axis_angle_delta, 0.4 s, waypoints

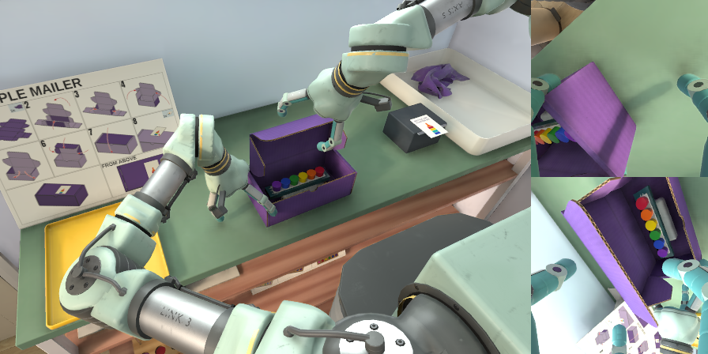R 491 17 246, 54 4 -84, -45 86 -25, 100, tips 0 -58 146, 50 29 147, -51 29 146. L 504 161 50, 0 -37 -93, 0 93 -37, 132, tips 0 74 147, 64 -37 146, -65 -37 146. Base. Camera 22 337 665, 62 -29 -73, -42 -91 0

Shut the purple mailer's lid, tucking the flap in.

right position: 1.8 0.1 1.8; rotation: -0.21 0.97 -0.14 6.8; gripper: 10.0; thumb: 0.0 -0.1 0.0; index: 0.0 0.1 0.0; middle: -0.1 0.1 0.0
left position: 0.0 0.0 0.0; rotation: -0.98 -0.17 0.13 0.3; gripper: 11.7; thumb: 0.0 0.0 0.0; index: -3.4 0.4 0.2; middle: 3.5 0.5 0.1
base: 0.0 0.0 0.0
